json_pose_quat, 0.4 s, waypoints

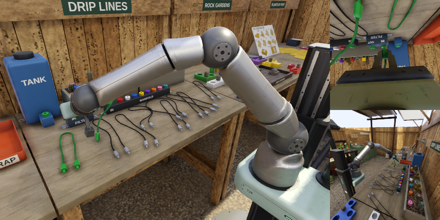R 508 -547 123, -5 -82 -58, 100 -6 0, 16. Camera 695 148 495, -58 -66 -48, -75 66 2
{"arm": {"position": [0.508, -0.547, 0.123], "rotation": [0.317, 0.647, 0.607, -0.334], "gripper": 0.016}}

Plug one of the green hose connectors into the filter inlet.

{"arm": {"position": [0.495, -0.652, 0.116], "rotation": [0.317, 0.647, 0.608, -0.334], "gripper": 0.000}}
